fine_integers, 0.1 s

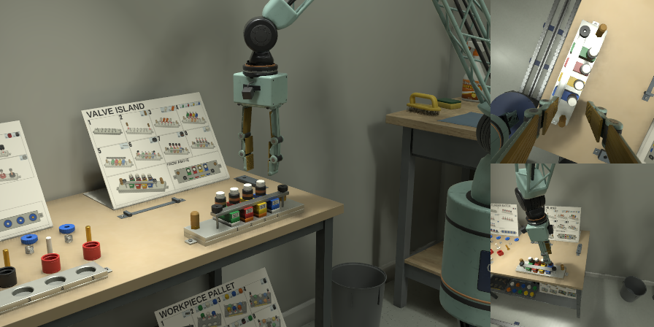R 193 -642 147, 0 -1 -100, -36 -93 1, 64. Base. Camera 1758 -305 621, -93 -23 -28, -23 97 -2
19273,-64229,14730,30793,-5750,-31,6393,0,0,0

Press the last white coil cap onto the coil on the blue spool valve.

19272,-64229,19530,30836,-5757,-53,6391,1,-2,0
